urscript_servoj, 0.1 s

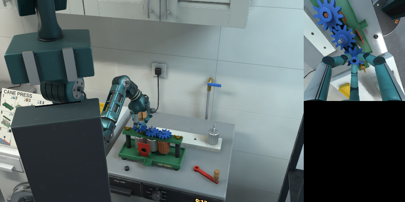R joints 32 19 106 -33 -98 -137, 401 -274 1040, 0 -1 -100, -3 100 -1, 20, tips 0 -18 152, 15 9 152, -17 10 152. Torso joints 828. Base. Camera -782 -109 1929, 83 -16 -54, -20 -98 -2
servoj([0.5654, 0.3251, 1.8526, -0.5714, -1.7081, -2.3840])
rq_move(221)
set_thumb([0.000, -0.018, 0.152])
set_index([0.015, 0.009, 0.152])
set_middle([-0.017, 0.010, 0.152])
set_torso([0.828])
set_base([0.000, 0.000, 0.0000])

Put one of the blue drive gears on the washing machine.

servoj([0.5378, 0.3160, 1.9238, -0.5904, -1.7727, -2.4006])
rq_move(247)
set_thumb([0.000, -0.002, 0.145])
set_index([-0.005, -0.003, 0.141])
set_middle([0.003, -0.002, 0.141])
set_base([0.000, 0.000, 0.0004])
